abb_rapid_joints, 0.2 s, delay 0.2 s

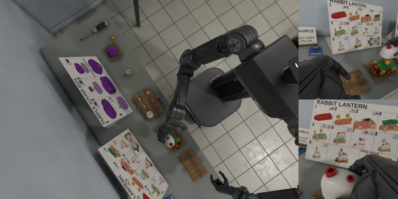R joints 21 18 -39 100 19 -56 61, 534 -7 883, 6 57 -82, 100 -10 0, 46, tips 13 11 104, 17 69 105, 3 69 105, -11 68 102, -23 65 92. L joints 9 74 -31 101 117 -41 5, 435 285 927, -24 -72 -65, -97 14 20, 21, tips 13 -16 105, 13 -63 106, 5 -36 62, -9 -34 55, -18 -33 50. Torso joints 782. Base. Camera 559 -168 2058, -5 -7 -100, -82 57 1
T_ROB_R: MoveAbsJ [21.2,18.1,-38.7,99.9,18.7,-56.1,60.5], vmax, fine, tool0;
T_ROB_R: g_MoveTo 46.0;
T_ROB_R: Set_thumb [12.8,10.6,104.4];
T_ROB_R: Set_index [17.2,69.0,105.1];
T_ROB_R: Set_middle [2.9,69.4,105.0];
T_ROB_R: Set_ring [-10.6,68.5,101.9];
T_ROB_R: Set_little [-23.2,64.7,92.0];
T_ROB_L: MoveAbsJ [9.4,73.7,-30.7,101.0,116.6,-41.4,5.5], vmax, fine, tool0;
T_ROB_L: g_MoveTo 21.1;
T_ROB_L: Set_thumb [12.8,-15.7,104.7];
T_ROB_L: Set_index [12.6,-62.7,105.5];
T_ROB_L: Set_middle [5.3,-36.2,61.9];
T_ROB_L: Set_ring [-8.8,-34.2,55.3];
T_ROB_L: Set_little [-17.8,-32.9,49.7];
Set_torso [782.3];
Set_base [0.0,0.0,0.0];

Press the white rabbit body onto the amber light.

T_ROB_R: MoveAbsJ [18.5,19.7,-39.8,101.7,20.1,-54.2,58.8], vmax, fine, tool0;
T_ROB_R: g_MoveTo 31.2;
T_ROB_R: Set_thumb [13.4,40.7,96.4];
T_ROB_R: Set_index [16.9,50.8,102.0];
T_ROB_R: Set_middle [3.3,59.6,103.1];
T_ROB_R: Set_ring [-10.2,64.3,101.4];
T_ROB_R: Set_little [-23.1,64.5,92.0];
T_ROB_L: MoveAbsJ [9.5,73.6,-30.8,100.9,116.5,-41.4,5.5], vmax, fine, tool0;
T_ROB_L: Set_thumb [12.9,-15.5,104.7];
T_ROB_L: Set_index [12.6,-62.1,105.5];
T_ROB_L: Set_middle [5.3,-36.2,61.8];
T_ROB_L: Set_little [-17.4,-33.0,49.6];
Set_base [0.0,0.2,0.0];
